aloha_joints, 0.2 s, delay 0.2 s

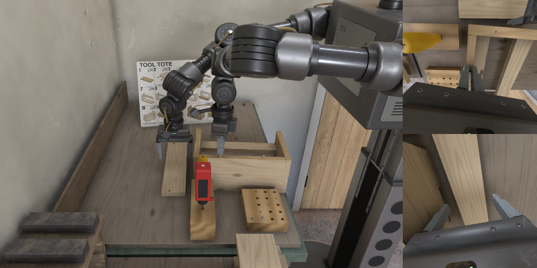R joints 84 -3 -128 45 -58 21 -123, 634 -110 78, -1 0 -100, 100 -2 -1, 98. L joints 97 0 -114 93 -66 6 -11, 482 13 182, 0 0 -100, -24 -97 0, 6. Torso joints 838. Base. Camera 585 860 741, -4 -86 -51, -100 4 1
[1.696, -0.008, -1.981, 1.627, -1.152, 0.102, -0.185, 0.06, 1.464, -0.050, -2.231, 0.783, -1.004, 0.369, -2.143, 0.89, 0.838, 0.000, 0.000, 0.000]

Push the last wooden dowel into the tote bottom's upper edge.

[1.692, -0.007, -1.982, 1.628, -1.148, 0.099, -0.186, 0.00, 1.465, -0.048, -2.230, 0.787, -1.005, 0.367, -2.142, 0.89, 0.838, 0.000, 0.000, 0.000]
